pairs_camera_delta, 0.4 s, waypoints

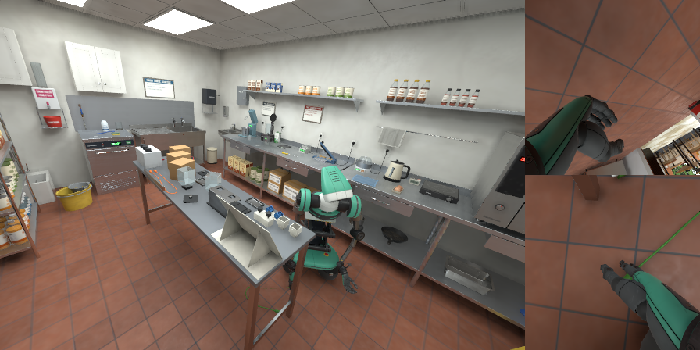R 351 1015 1820, 75 60 29, -61 79 -3, 49, tips 69 87 87, 34 144 96, 6 158 96, -23 148 93, -50 124 82. L 805 987 1647, 40 32 -86, 8 -94 -32, 30, tips 15 -24 124, 21 -69 125, 4 -70 125, -12 -70 122, -28 -72 109. Base. Camera 1679, 9 -92 -38

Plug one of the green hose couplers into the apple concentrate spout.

R: position x=+1 y=-1 z=+1 rotation rx=+0.4 ry=+0.8 rz=-0.8 grip=-1 thumb thumb_x=+0 thumb_y=+0 thumb_z=+0 index index_x=+0 index_y=+2 index_z=-2 middle middle_x=-4 middle_y=-4 middle_z=+5 ring ring_x=+0 ring_y=+0 ring_z=+0 little little_x=+0 little_y=+0 little_z=+0 | L: position x=+0 y=+0 z=+0 thumb thumb_x=+0 thumb_y=+0 thumb_z=+0 index index_x=+0 index_y=+0 index_z=+0 middle middle_x=+0 middle_y=+0 middle_z=+0 ring ring_x=+0 ring_y=-1 ring_z=+0 little little_x=+0 little_y=+0 little_z=+0 | base forward=-17 left=+5 turn_left=+0.9
